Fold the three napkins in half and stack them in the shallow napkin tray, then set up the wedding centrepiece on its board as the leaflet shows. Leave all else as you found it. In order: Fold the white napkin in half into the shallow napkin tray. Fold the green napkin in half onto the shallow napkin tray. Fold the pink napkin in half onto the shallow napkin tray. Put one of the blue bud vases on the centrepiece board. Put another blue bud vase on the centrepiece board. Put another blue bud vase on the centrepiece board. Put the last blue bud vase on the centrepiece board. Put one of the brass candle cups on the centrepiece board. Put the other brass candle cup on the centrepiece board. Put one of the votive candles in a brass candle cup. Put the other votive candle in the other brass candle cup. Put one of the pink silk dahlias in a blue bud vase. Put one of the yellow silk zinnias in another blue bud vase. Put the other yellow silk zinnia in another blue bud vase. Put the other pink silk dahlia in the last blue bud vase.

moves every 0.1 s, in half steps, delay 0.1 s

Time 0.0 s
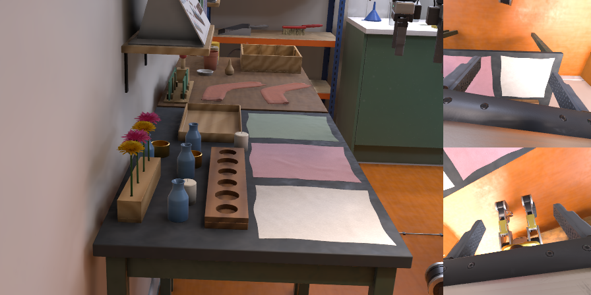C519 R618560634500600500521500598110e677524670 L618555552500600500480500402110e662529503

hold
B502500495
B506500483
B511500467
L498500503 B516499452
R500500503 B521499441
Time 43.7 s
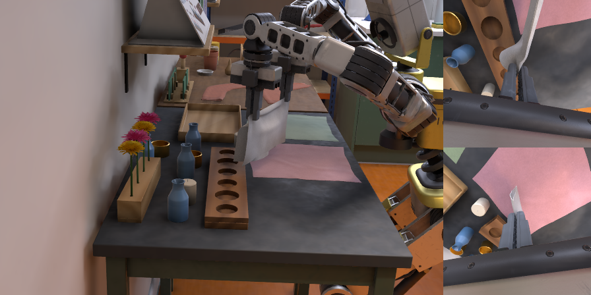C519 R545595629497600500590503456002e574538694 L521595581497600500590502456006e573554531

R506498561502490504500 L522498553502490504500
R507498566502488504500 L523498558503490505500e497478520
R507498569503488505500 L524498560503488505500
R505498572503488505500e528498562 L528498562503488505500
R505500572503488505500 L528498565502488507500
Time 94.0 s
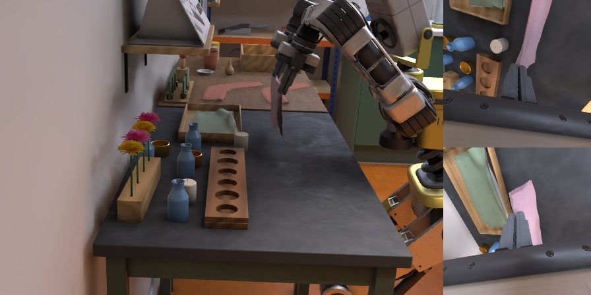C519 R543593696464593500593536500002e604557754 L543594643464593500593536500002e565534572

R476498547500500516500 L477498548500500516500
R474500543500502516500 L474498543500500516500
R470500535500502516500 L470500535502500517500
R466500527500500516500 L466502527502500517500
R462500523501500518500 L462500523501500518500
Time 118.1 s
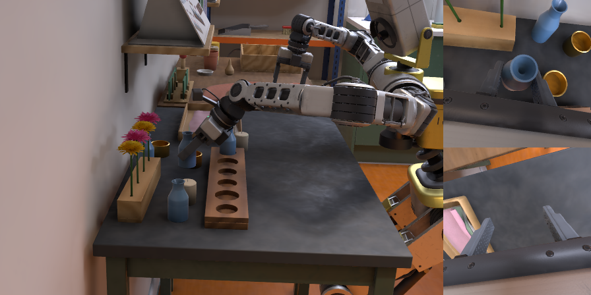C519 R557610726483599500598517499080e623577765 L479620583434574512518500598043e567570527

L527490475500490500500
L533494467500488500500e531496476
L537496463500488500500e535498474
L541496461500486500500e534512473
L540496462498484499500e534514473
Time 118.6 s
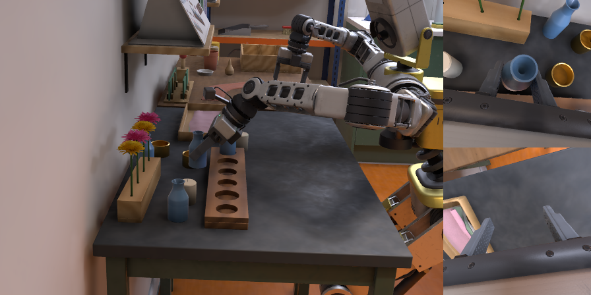C519 R557611726483599500599517499080e623577765 L487618576433574507510500600043e574570522

L536500464498486499500e530514478
L534502466500486500500e530510481
L534502466500484500500e532512479
L534504466500484500500
L531506466500484500500
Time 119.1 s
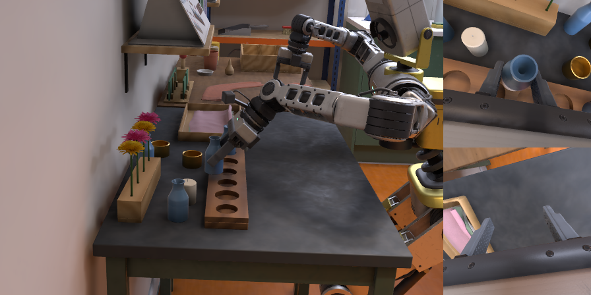C519 R557611726483599500599517499080e623577765 L497618567433574497496500600043e583574516

L530508468500486500500
L523506477500488500500
L517504485501492498500
hold
L502500497
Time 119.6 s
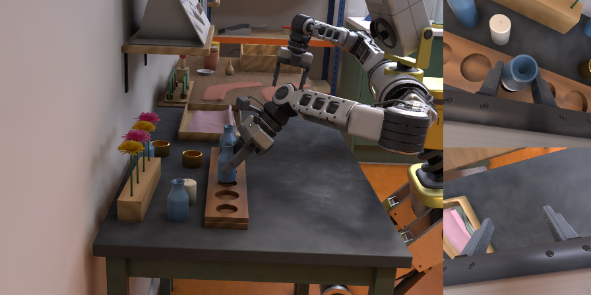C519 R557610726483599500599517499080e623577765 L504620560434574490484499599043e589578512

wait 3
L499500502
L500502500
L500506500
L500510500
L502514501
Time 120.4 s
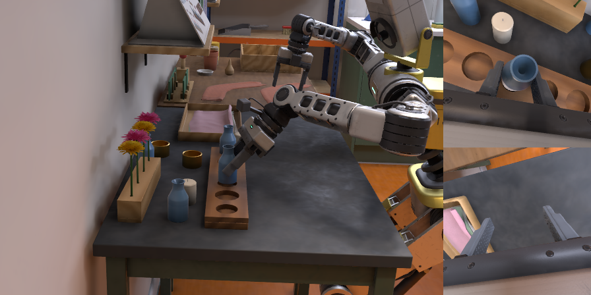C519 R557610726483599500599517499080e623577765 L504621559434574490484499599043e590578512

L502516501
L500514500
L500512500
L500508500
L500504500
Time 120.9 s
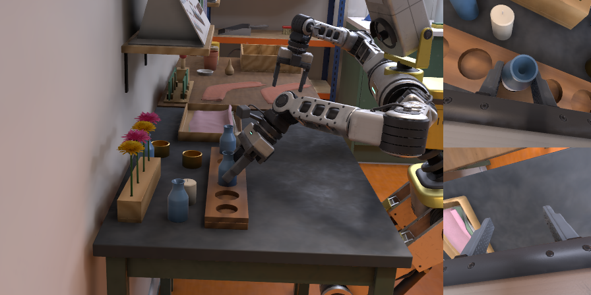C519 R557610726483599500599517499080e623577765 L504624559434574490484499599043e589579512

hold
hold
L500502500500500500515
hold
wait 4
L506492502
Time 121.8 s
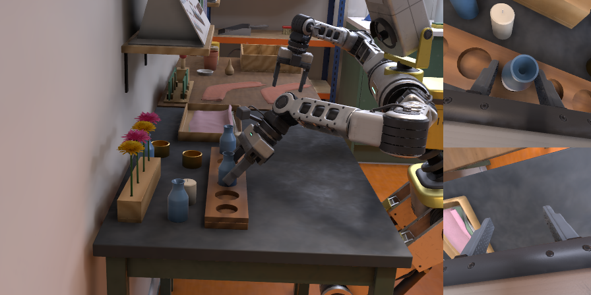C519 R557611726483599500599517499080e623577765 L504625559434574490484499599058e589579512

L513486503
L522476502
L526470503
L532466505
L535464504
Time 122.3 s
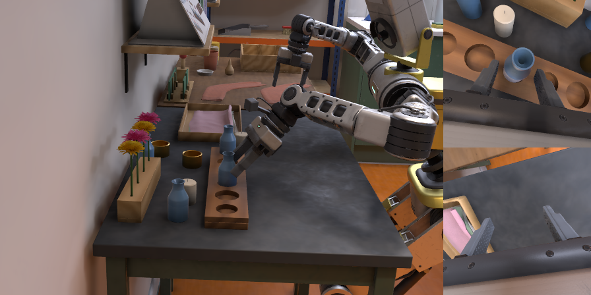C519 R557610726483599500599517499080e623577765 L509619560434574490484499599058e592580511

L532462505
L525464510
L509470525
L490478543499500502500e461456520
L472484555498500503500
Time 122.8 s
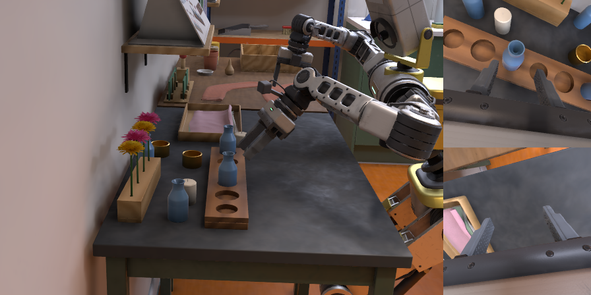C519 R557610726483598500598517499080e623577765 L515610564434574490484499599058e593579511

L463486560498500503503
L458490561
L457494558499502504500
L455498551
L453500544499502504500e457474542
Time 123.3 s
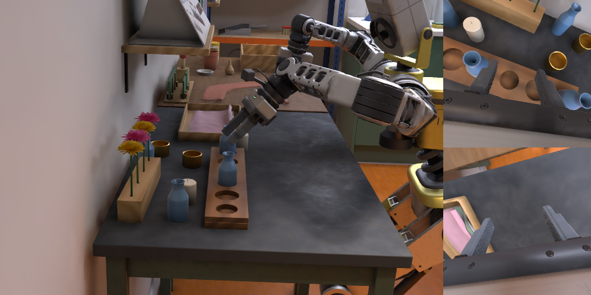C519 R557611726483598500598517499080e623577765 L504607580431572489484501599061e577566521

L450502542499502504500e460478542
L448502541e460486542
L446504539502502504500e461490543
L443504537501502506500
L444506532
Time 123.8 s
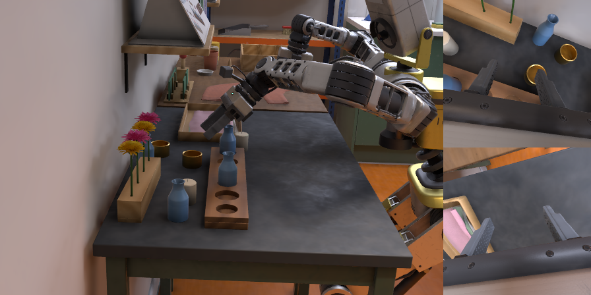C519 R557610726483598500598517499080e623577765 L490608591429570490486500599061e566561533

L445508528
L446510524500502503500
L444514522
L441520520500500503500
L440526519
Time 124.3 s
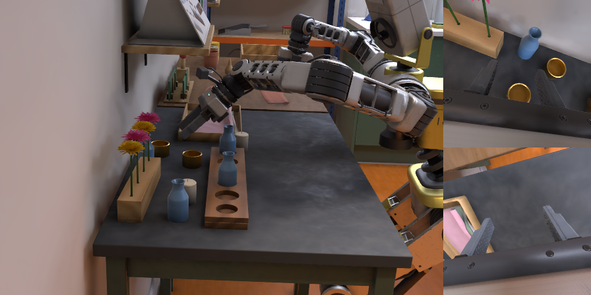C519 R557610726483598500598517499080e623577765 L475611597428568490486500599061e557562544

L444530517500500503500
L450530515e476518537
L461524510499500502500e484510530
L475518506499500502500
L488508503
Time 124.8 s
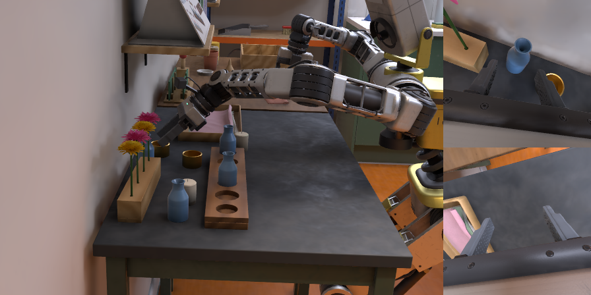C519 R557610726483598500598517499080e623577765 L462618601427567489486500599061e550567554

hold
hold
hold
L496504499
L491508498
L484514498
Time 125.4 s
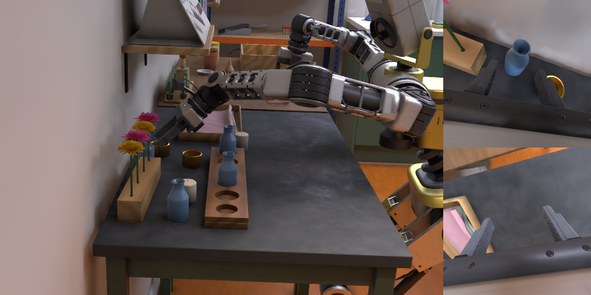C519 R557610726483598500598517499080e623577765 L460619601426567489486500599061e549568555

L480518497
L477524497
L474526497
L474524497502502501500
L477520497
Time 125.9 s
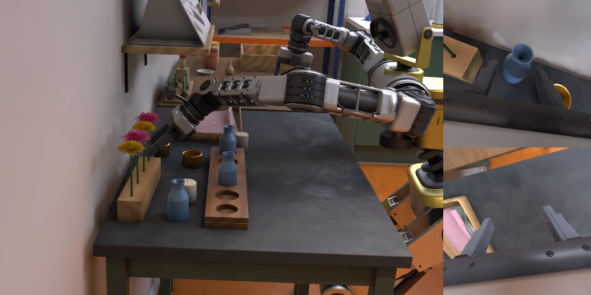C519 R557610726483598500598517499080e623577765 L455624601427567489486500599061e547572558

L482514496
L488510499
hold
hold
L500500500
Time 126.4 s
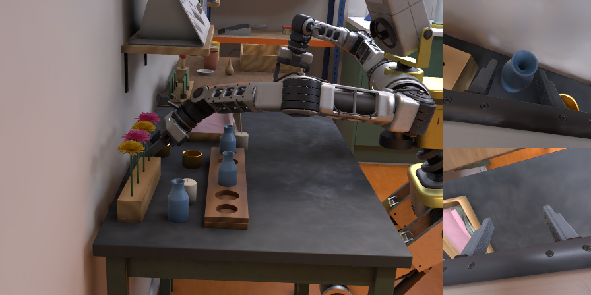C519 R557610726483599500598517499080e623577765 L451628600426567490487500599061e545575560

hold
L500500500500500500492
L500500500
L500500500500500500492
hold
L500500500500500500492
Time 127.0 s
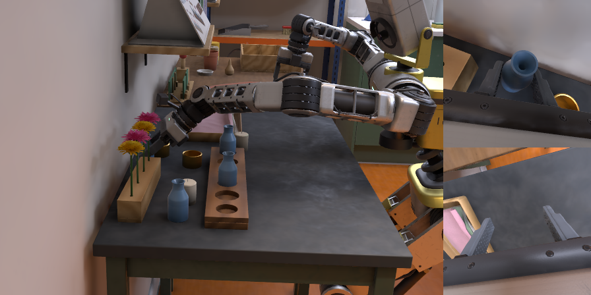C519 R557610726483599500599517499080e623577765 L451628600426567490487500599045e545575560

hold
hold
hold
L506488499500500500492
L513476500
L518466499
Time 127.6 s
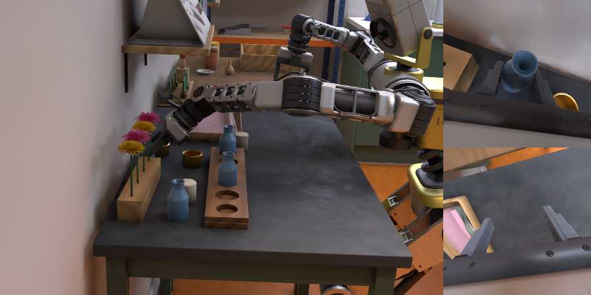C519 R557611726483599500599517499080e623577765 L451627600426567490487500599043e546575560

L524466496
L531470486
L538474481500498500500
L543478475e524476460
L546480470e528474458
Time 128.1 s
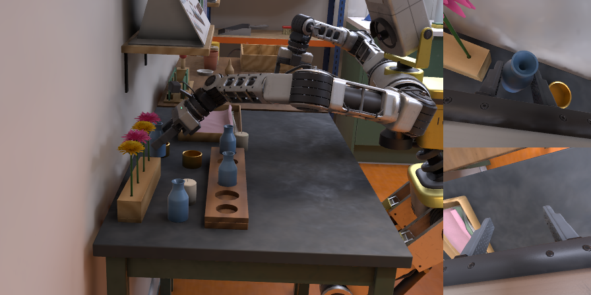C519 R557610726483599500599517499080e623577765 L460619597426567490486499599043e549570553

L547486469500498500500e529482457
L549492470e526494457
L548494474
L547498476500498500500
L547500476
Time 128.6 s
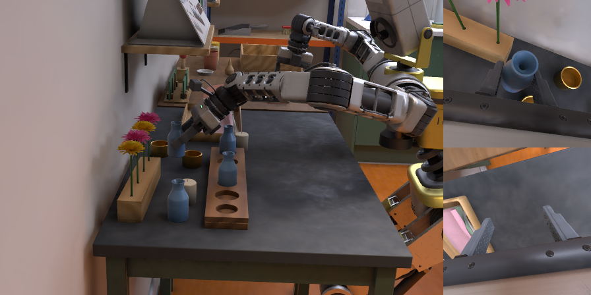C519 R557610726483598500598517499080e623577765 L473616589426566489485500599043e557566541

L550500475
L550500475
L548500477498498499500
L546500480e527496475
L548500481500498500500
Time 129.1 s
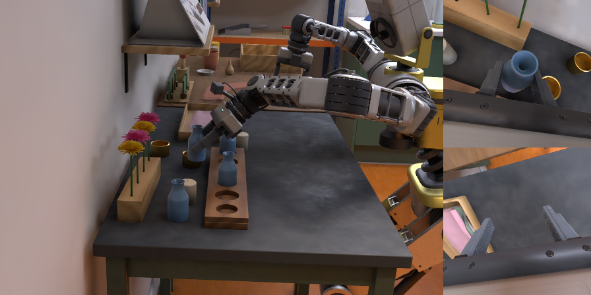C519 R557611726483599500599517499080e623577765 L486616583426567488484500599043e565567531

L550504481
L552508479501498498500
L550512481
L548512484500498500500
L537510488
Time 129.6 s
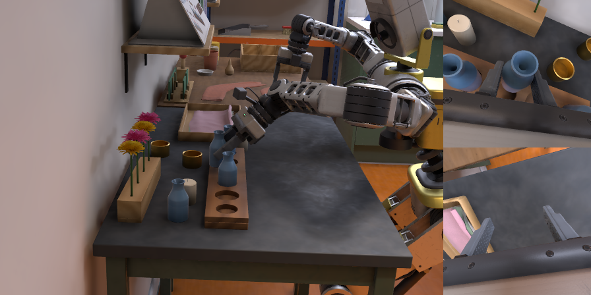C519 R557610726483599500599517499080e623577765 L500618578427567488483499599043e573569523

L525508491
L512504494498498499500
L504502498
hold
hold
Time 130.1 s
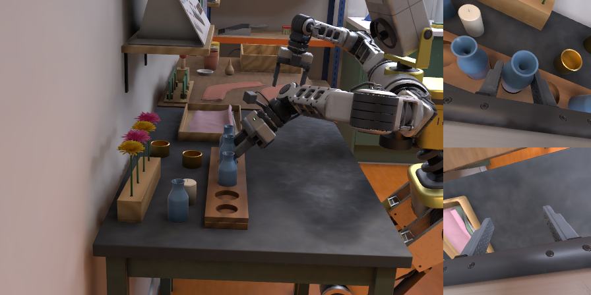C519 R557611726483599500599517499080e623577765 L504619577427567486481500598043e576571520

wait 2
L500502500
L500506500
L500510500
L500512500e498496503
L500514500
L500514500
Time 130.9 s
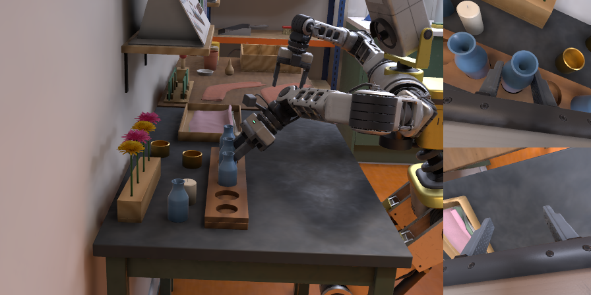C519 R557610726483599500599517499080e623577765 L504622577427567486481500598043e576571521

L500512500
L499508502
hold
L500502500
hold
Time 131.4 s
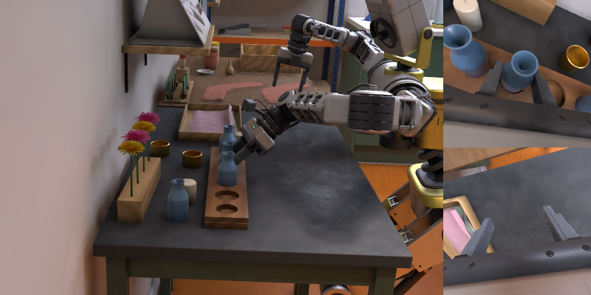C519 R557610726483599500598517499080e623577765 L504624577427567486481500598043e575572521

hold
L500502500500500500511
hold
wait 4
L507494501
L514486501
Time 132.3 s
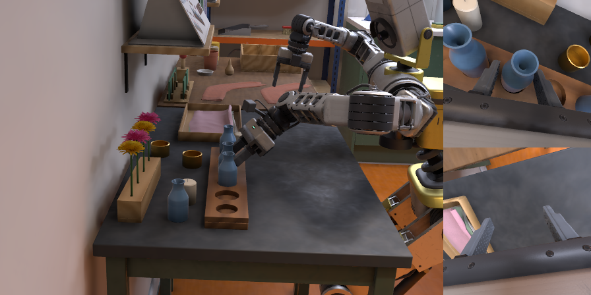C519 R557611726483599500599517499080e623577765 L504624577427567486481500598054e575572521

L523478503
L529474505
L535470507
L535468507
L535466504
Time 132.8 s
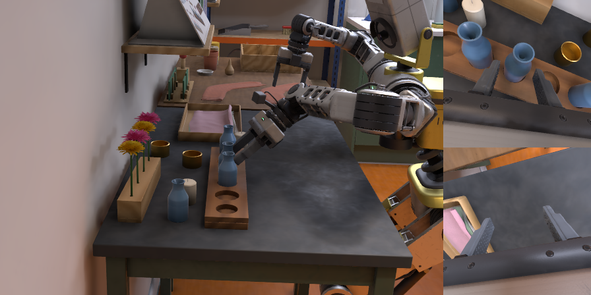C519 R557611726483599500599517499080e623577765 L510619578427567486482500598054e578571519

L531466496
L523466477501498496500
L513468457501496493503
L506472441502494491500
L499476433502494491500
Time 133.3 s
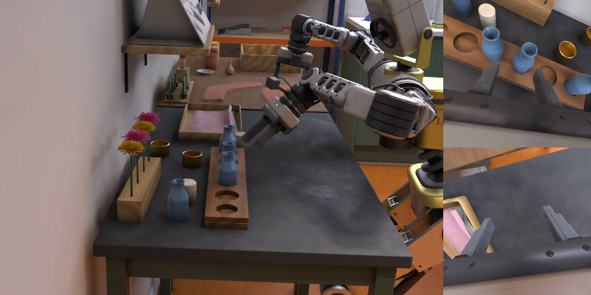C519 R557611726483599500599517499080e623577765 L518609574429568486480500598057e585572515

L493484434501496493500
L488492437501498496500
L484496436
L482498435500502497503
L479498436
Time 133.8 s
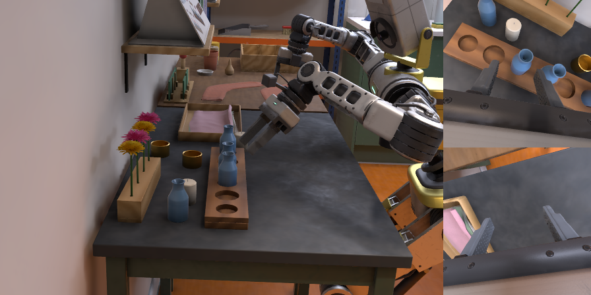C519 R557611726483599500598517499080e623577765 L516606556433573485477500597057e596581510

L475498437501502498503
L476498440
L476500443498500499500
L475500450498502499500
L474502459
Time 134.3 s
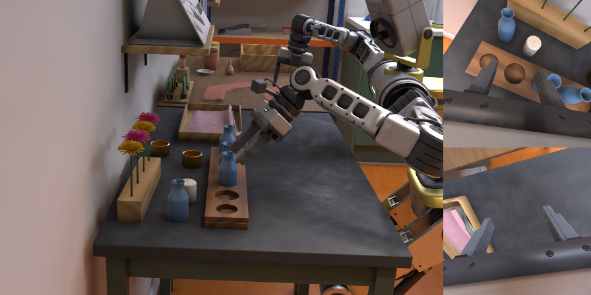C519 R557610726483598500598517499080e623577765 L510605540434574486479500598061e602586508

L466510466500504500500
L458520470500504500500
L450530473500504500500
L446536478500506500500
L445538482500506500500e474480510
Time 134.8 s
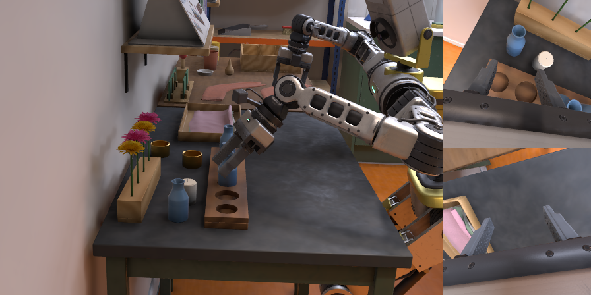C519 R557610726483598500598517499080e623577765 L500609530434575488483500598061e600585508

L450538486499504502500e473478509
L462526490499504502500
L475520493
L487510497
hold
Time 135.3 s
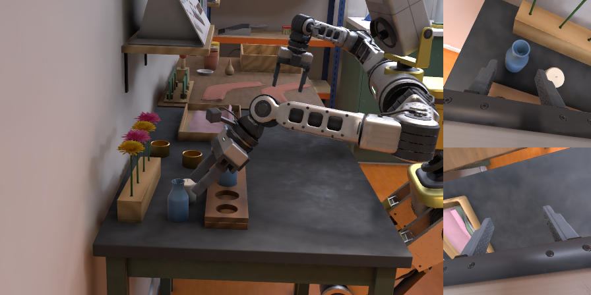C519 R557610726483598500598517499080e623577765 L488618527434575491487500599061e593581510

hold
hold
L497504498
L491510498
L486518499
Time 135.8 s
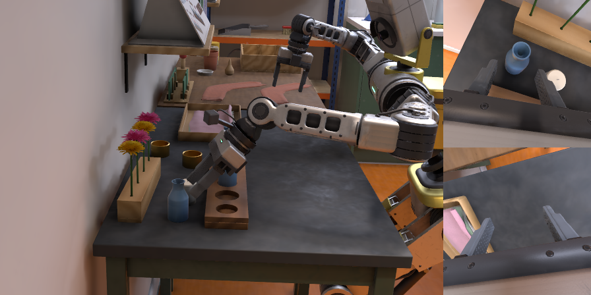C519 R557610726483599500598517499080e623577765 L487619526434574491487500599061e593581511

L481522498
L478524496
L477526497502500501500
L477526497e482508506
L480524497
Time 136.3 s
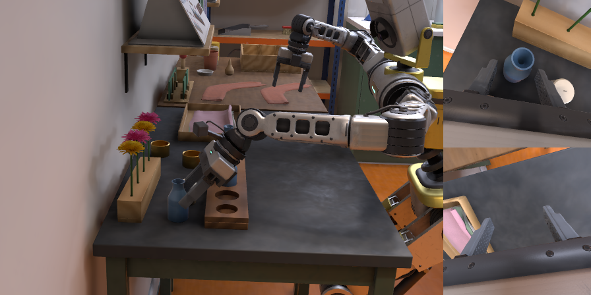C519 R557610726483598500598517499080e623577765 L482625526434574491487500599061e588580512

L484518498
L490510500
L496506499
L498502499
hold
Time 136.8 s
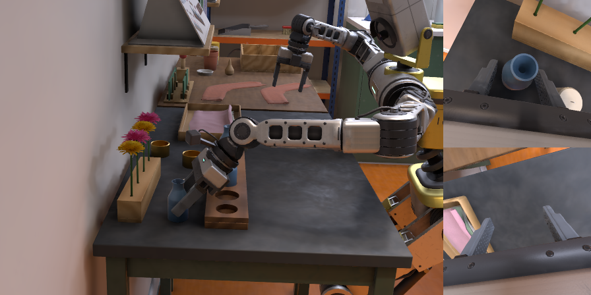C519 R557610726483598500598517499080e623577765 L478629525434574491487500599061e585581514

hold
L500500500500500500492
hold
L500500500500500500492
hold
L500500500500500500492
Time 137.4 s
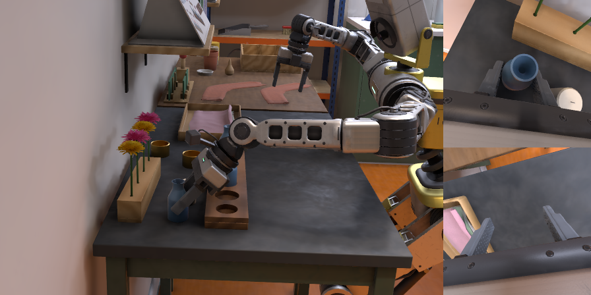C519 R557610726483599500598517499080e623577765 L478629525433574491487500599045e585581514

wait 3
L500500500500500500492
hold
hold
L500488500
L503474500
L503462500
L504458501
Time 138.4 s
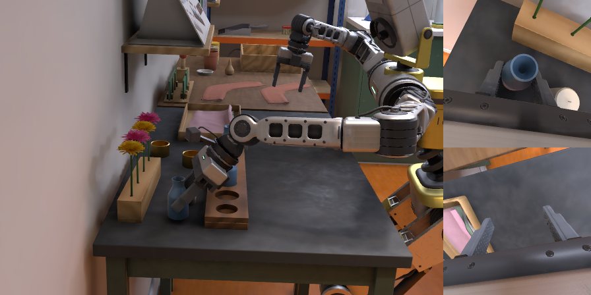C519 R557611726483599500599517499080e623577765 L479626525434574491487500599044e585580514

L510468500500498500500
L517478498500494500500
L531488496500490500500
L544490496500486500500
L552492495500482500500
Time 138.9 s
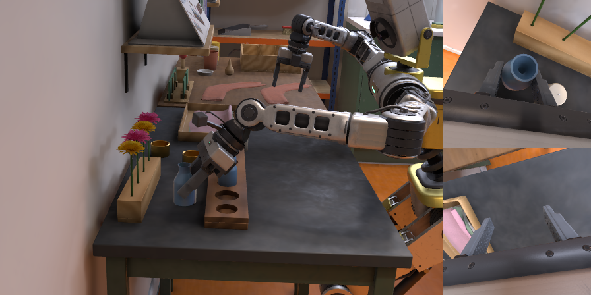C519 R557611726483599500599517499080e623577765 L483619525434574489483500599044e589580512

L554494496500480500500
L551498497500480500500
L548504497500480500500
L545508497500480500500
L542508498500480500500
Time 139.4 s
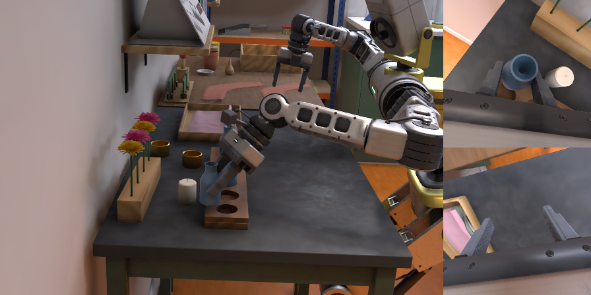C519 R557610726483599500599517499080e623577765 L496618524437574477466499594044e597585509

L535508497500484500500
L524506498500488500500
L513504500
hold
hold
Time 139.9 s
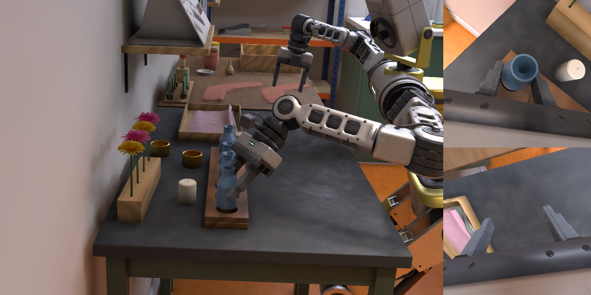C519 R557610726483599500599517499080e623577765 L504620524440574469454499589044e601587508

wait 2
L500500500
L500502500
L502506501
L502510501
L500512500
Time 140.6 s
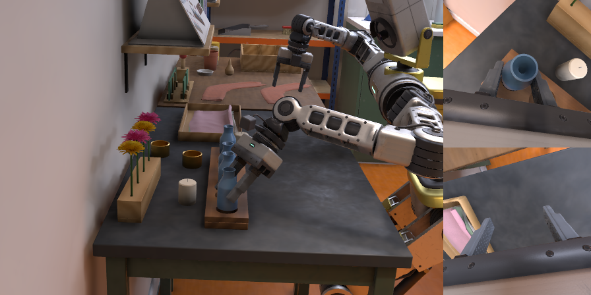C519 R557610726483599500599517499080e623577765 L505621524440574469454499589044e602587508

L500514500
L500514500
L500512500
L500508500
hold
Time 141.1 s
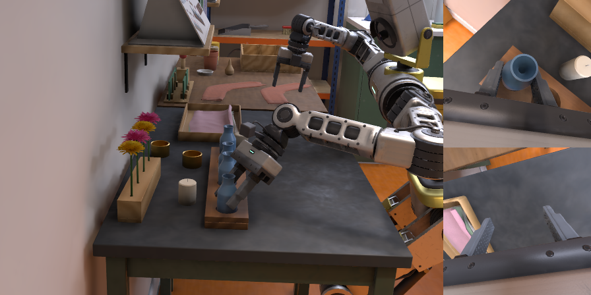C519 R557610726483599500599517499080e623577765 L505624524440574469454499589044e602588508

hold
L500502500501500498514
hold
hold
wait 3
L505494504
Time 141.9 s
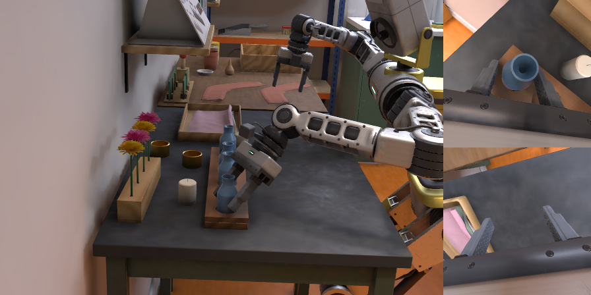C519 R557611726483599500599517499080e623577765 L505625524440574470454499589058e602588508

L512486507
L520476510
L524468511
L529464512
L532464515
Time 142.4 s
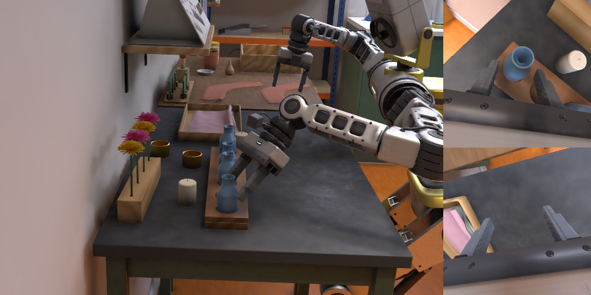C519 R557611726483599500599517499080e623577765 L509619526440574470454499589058e604588508

L528462519
L520462526498502499500
L511462541497508500500
L505464555499516502500
L502470562499520502500
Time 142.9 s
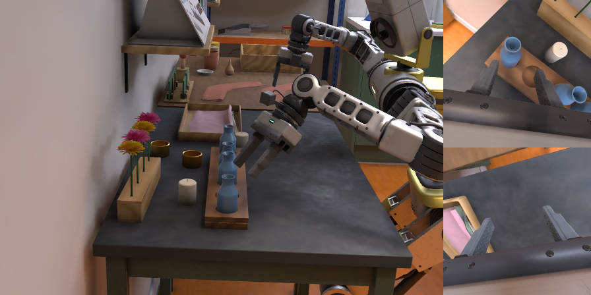C519 R557611726483599500599517499080e623577765 L515609534439574471458500591058e604588507

L501478567499522502500
L498488567499520502500
L496496563499516502500
L492500565502516501500e474474510
L491502567502516501500e470468512
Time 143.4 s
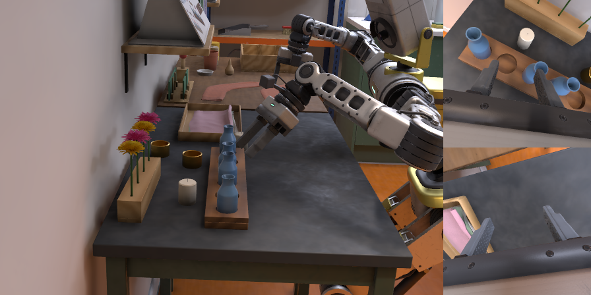C519 R557611726483599500599517499080e623577765 L514605551433572482474501597058e598584509

L488498567500514503500
L487502569499514502503
L483500568499514502500
L480498568502514501500
L478500564502512501500
